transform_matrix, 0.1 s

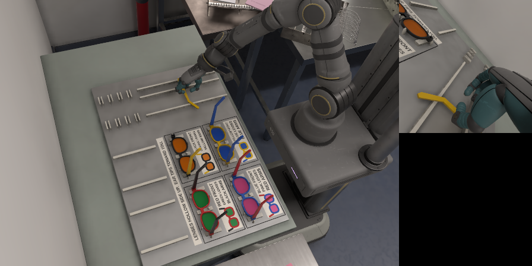R 391 -265 54, 9 0 -100, 100 0 9, 7, tips 15 25 90, 15 54 91, 5 37 63. Base. Camera 715 460 1088, -25 -46 -85, -93 35 9
matrix: -0.001 0.996 0.089 0.391 1.000 0.001 0.001 -0.265 0.001 0.089 -0.996 0.054; gripper: 0.007; thumb: 0.015 0.025 0.090; index: 0.015 0.054 0.091; middle: 0.005 0.037 0.063
base: 0.000 0.000 0.000

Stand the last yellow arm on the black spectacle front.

matrix: 0.003 0.996 0.089 0.391 1.000 -0.003 0.001 -0.266 0.001 0.089 -0.996 0.054; thumb: 0.014 0.025 0.090; index: 0.015 0.053 0.092
